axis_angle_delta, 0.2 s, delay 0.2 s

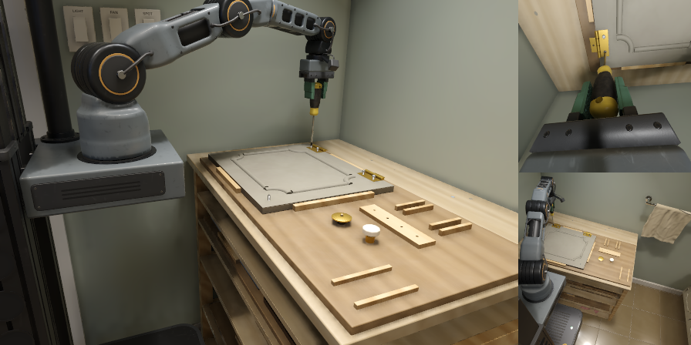R 652 207 203, -1 0 -100, -99 -12 1, 33. Base. Camera 50 -822 362, 35 87 -33, 93 -37 1

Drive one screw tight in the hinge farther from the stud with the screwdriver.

position: 0.2 -0.1 -0.2; rotation: -0.02 -0.01 -1.00 36.3; gripper: 0.1
